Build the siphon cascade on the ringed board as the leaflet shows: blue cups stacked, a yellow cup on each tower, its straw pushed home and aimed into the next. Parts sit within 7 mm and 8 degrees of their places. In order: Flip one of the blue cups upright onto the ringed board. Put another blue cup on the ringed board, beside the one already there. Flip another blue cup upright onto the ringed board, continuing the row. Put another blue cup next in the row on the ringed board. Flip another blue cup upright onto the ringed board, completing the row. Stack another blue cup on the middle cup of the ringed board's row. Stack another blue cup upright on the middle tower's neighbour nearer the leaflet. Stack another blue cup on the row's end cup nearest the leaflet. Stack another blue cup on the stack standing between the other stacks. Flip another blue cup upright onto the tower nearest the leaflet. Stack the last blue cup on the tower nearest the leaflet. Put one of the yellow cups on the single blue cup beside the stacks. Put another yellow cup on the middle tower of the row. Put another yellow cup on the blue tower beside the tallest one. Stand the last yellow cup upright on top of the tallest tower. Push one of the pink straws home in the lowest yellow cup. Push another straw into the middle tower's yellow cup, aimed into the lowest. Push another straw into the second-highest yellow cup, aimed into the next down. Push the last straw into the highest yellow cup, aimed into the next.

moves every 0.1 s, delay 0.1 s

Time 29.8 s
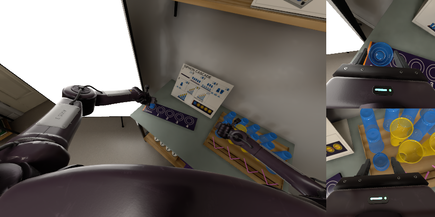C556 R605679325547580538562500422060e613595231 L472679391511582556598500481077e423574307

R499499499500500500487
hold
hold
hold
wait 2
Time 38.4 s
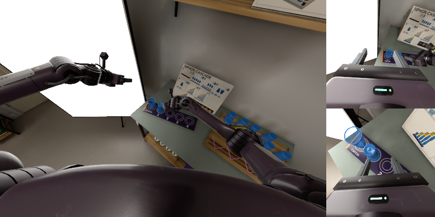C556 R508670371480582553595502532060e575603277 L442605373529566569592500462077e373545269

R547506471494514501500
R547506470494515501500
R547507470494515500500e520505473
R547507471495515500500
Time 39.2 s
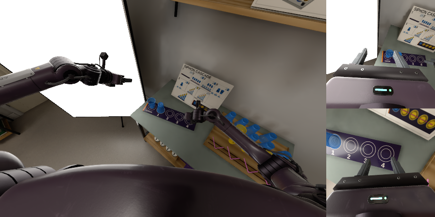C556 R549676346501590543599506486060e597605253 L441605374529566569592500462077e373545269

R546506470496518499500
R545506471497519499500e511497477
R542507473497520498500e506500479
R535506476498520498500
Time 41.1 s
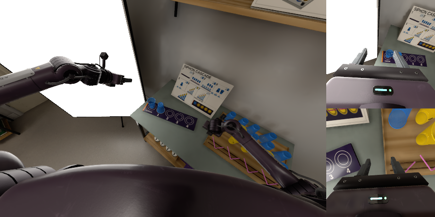C556 R580681325525593529577499436060e604604236 L441605374529566569592500462077e373545269

B500497457
R502501499 B501496453
B501497461
B500498478
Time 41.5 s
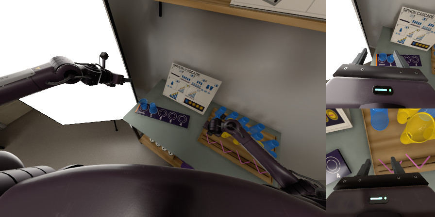C556 R581681325525593529577499436060e604604236 L442605374529566569592500462077e373545270

hold
L496499497
hold
hold
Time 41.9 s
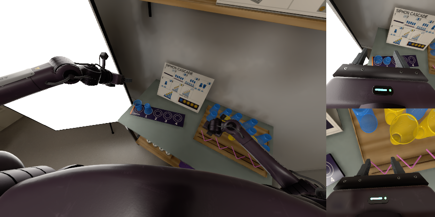C556 R580681325524593529577500436060e604604236 L441605374528566569592500462077e372545269

hold
hold
hold
hold
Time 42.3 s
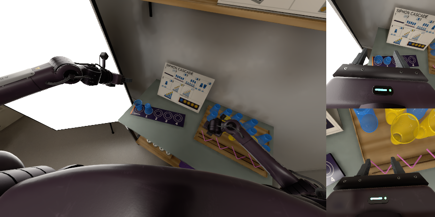C556 R580681325525593529577499436060e604604236 L441605374529566569592500462077e372545269

hold
R501499498
R506497496500501500500
R513494492500503500500
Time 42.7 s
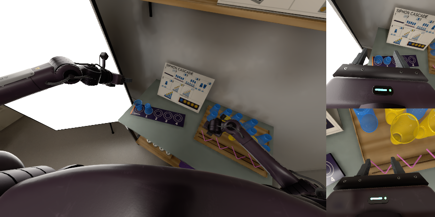C556 R581681325525593529577499436060e604604236 L442605374529566569592500462077e373545269

R523489486500505499500
R533484481500507499500
R542483478500509498500
R548485477500511498500
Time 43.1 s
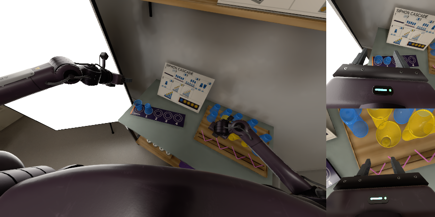C556 R590677320527592527572499431060e608601231 L442605374529566569592500462077e373545269

R550488477500513498500
R552490478500514497500e510485486
R553492480500514496500e509486488
R553493481501515496500e509485490
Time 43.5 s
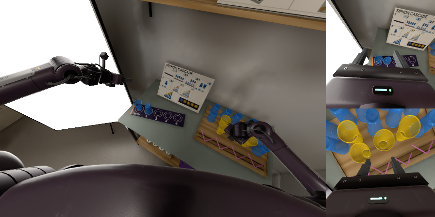C555 R612671310535591521558497418060e614593223 L441605374529566569592500462077e372545269

R553494481502516496500
R553495481502516495500
R554496481502517495500
R553496481503518494500
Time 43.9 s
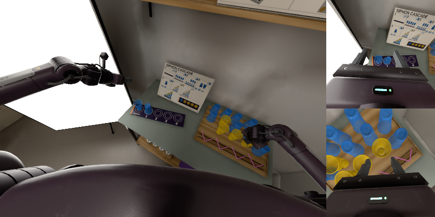C555 R636669302545588514537496407060e618585219 L441605374529566569592500462077e372545270

R549499482504519493500
R542502485504519492500
R526506491503513494500
R510509496501506497500
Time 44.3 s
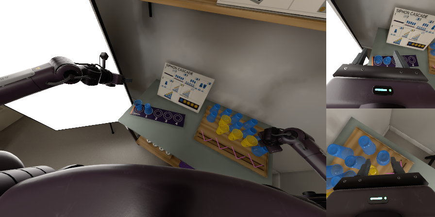C555 R657669295556583504508499400060e619583218 L441605374529566569592500462077e372545270

R502506498500502499500
hold
hold
hold
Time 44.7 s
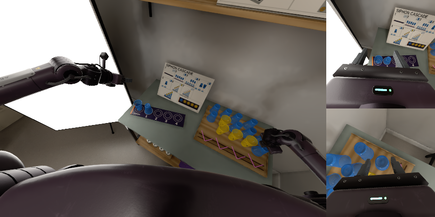C555 R660672294558581501503500400060e618585219 L441605374529566569592500462077e372545270

hold
R499499499
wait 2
R499501498
R498505498
R498509497501500500500
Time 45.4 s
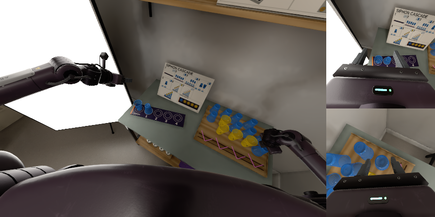C555 R660672294558581501503500400060e618585219 L441605374529566569592500462077e372545270

R499512497
R500512498
R499509499
R499506499
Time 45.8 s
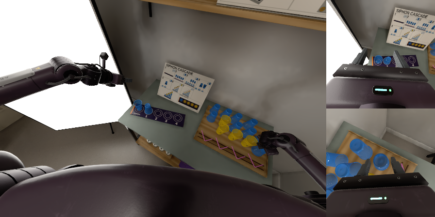C555 R660677294558581502503501400060e618586219 L441605374529566569592500462077e372545270

R499503499
hold
hold
R499499499500500500488
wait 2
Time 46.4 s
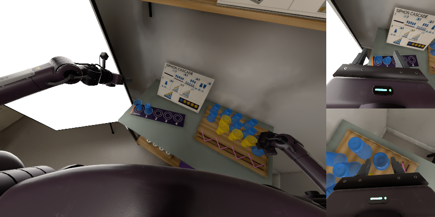C555 R660679294558581502503500400060e618586220 L441605374529566569592500462077e372545270

hold
hold
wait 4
R500500499
R500502499
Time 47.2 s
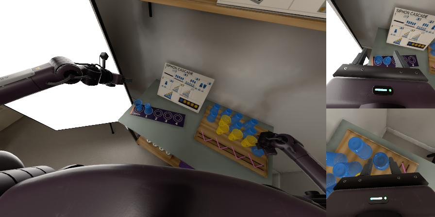C555 R660679294558581502503500400048e618586220 L441605374529566569592500462077e372545270

R499503499
R499503499
R500504499
R500504499
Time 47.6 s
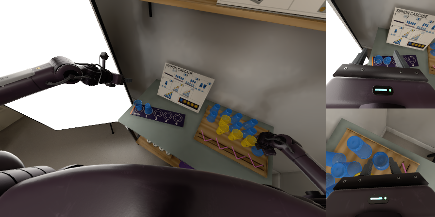C555 R660681294558581502503500400048e617587220 L441605374529566569592500462077e372545270

hold
R499499498
hold
hold
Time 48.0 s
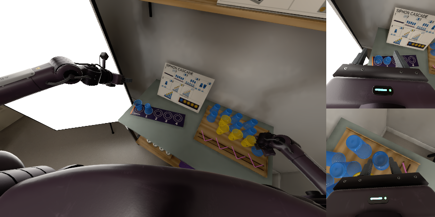C555 R660681294558581502503500400048e617587220 L441605374529566569592500462077e372545270

hold
hold
R500496499 L503501497500501498500
R500493499 L509503495501503496500
R500486499 L518506492502505492500
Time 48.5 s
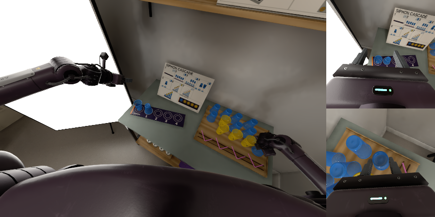C555 R660681293558581502503500400048e617587220 L442605374530566569592499461077e372545269

R499478499e501497495 L525509489502507489500
R497467496 L531510487502508488500
R495460492 L534509486503509487500
R490459488501500501500 L536509485503509486500
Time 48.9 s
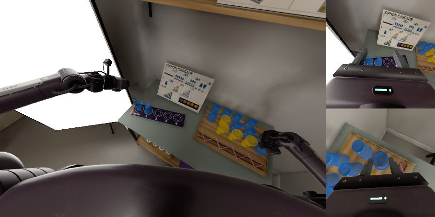C555 R659671293558582502503501400048e618584217 L453609370545559567587487453077e372548269

R482465488504499503500 L536509485502509486500
R471474497509497508500e496494476 L536509485502510487500
R460482508513495513500e489505474 L536509485502509487500
R454487515515494517500 L535509485502509487500
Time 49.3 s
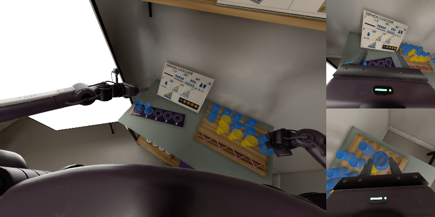C555 R651656290553584510505508400048e619578208 L469613364565545561575472440077e374551273

R452488519517493518500 L535509484501510487500
R450490522518493518500 L536509484501510487500e515513522
R450491523517493519500 L536508484502509487500e518514524
R451491523517492520500 L535508485502509487500e519521521
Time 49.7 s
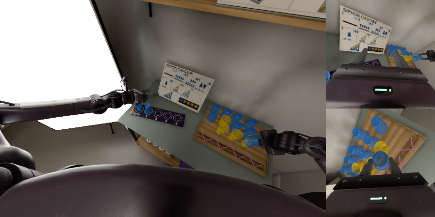C555 R631651299528589536509534407048e611584197 L485618357581530551559460430077e379557281

R451492523517492520500 L535509484501510487500e520524519
R450491522516493520500 L535508484501510488500e523524519
R450490522516492521500 L535508483501510488500e525526517
R450490521516492521500 L534508484501510488500e527528515
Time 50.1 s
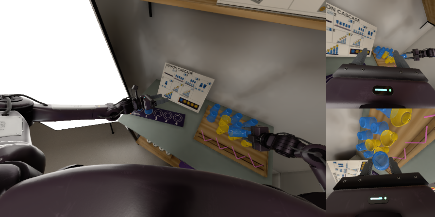C555 R609647309497581558505558419048e604591193 L501621351592513538539452422077e388566290

R450489520516492521500 L534508484501510488500e530529513
R450489518515491522500 L534507483501510488500e532530510
R452488517515490522500 L533507483501510488500e533531507
R452488515515490522500 L533508483500510489500e535532504
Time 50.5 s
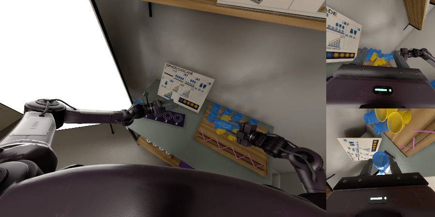C555 R588643318466560572493575434048e597599194 L517625344597495523517448417077e400579295

R453488513514490523500 L532506484500509489500e536530501
R457488510513490521500 L529504484501508490500
R463490507512491519500 L525504484501508492500
R473492504509493514500 L518502488500506494500
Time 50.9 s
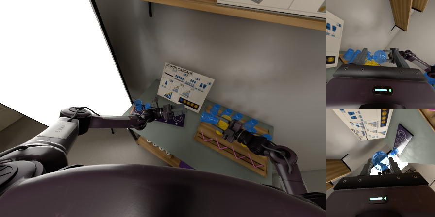C555 R568638324440528575475582449048e591607200 L531628337597478509496447415077e415592296

R483494502505495508500 L510500492500503496500
R491497500502498504500 L504499496
hold
hold
